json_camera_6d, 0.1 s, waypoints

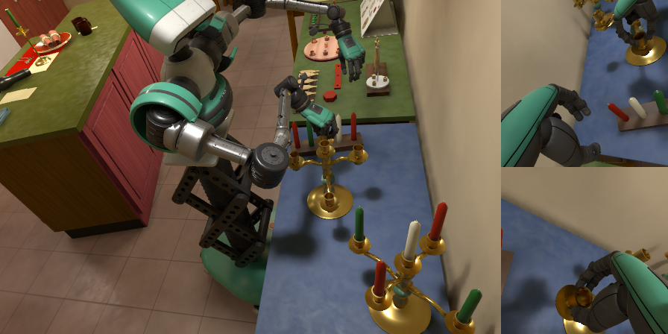R 259 -116 1208, 24 67 71, 87 18 -47, 23, tips 14 25 124, 24 62 125, 6 63 125, -10 43 56, -22 42 51. L 365 -343 1293, 22 68 70, -31 -63 71, 42, tips 16 -18 124, 23 -75 125, 6 -75 125, -10 -40 66, -21 -39 60. Base. Camera 1022, -22 -68 -70
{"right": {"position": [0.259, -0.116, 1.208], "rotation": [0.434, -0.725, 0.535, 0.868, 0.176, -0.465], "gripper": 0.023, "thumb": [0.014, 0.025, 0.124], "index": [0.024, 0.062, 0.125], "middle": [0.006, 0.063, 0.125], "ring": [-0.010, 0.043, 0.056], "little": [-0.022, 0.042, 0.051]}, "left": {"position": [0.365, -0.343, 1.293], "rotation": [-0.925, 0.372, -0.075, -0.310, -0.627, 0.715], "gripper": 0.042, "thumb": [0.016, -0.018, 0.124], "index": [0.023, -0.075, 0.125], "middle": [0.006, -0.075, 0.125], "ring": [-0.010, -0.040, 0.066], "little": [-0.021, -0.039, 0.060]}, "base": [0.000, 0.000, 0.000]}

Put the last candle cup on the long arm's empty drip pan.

{"right": {"position": [0.259, -0.114, 1.208], "rotation": [0.509, -0.703, 0.497, 0.826, 0.235, -0.513], "gripper": 0.008, "thumb": [0.014, 0.040, 0.121], "index": [0.023, 0.057, 0.123], "middle": [0.006, 0.055, 0.121], "ring": [-0.011, 0.042, 0.056], "little": [-0.021, 0.041, 0.052]}, "left": {"position": [0.365, -0.342, 1.292], "rotation": [-0.928, 0.366, -0.070, -0.305, -0.639, 0.706], "gripper": 0.042, "thumb": [0.016, -0.018, 0.124], "index": [0.023, -0.076, 0.125], "middle": [0.006, -0.075, 0.125], "ring": [-0.010, -0.041, 0.065], "little": [-0.021, -0.039, 0.060]}, "base": [0.000, 0.000, 0.000]}
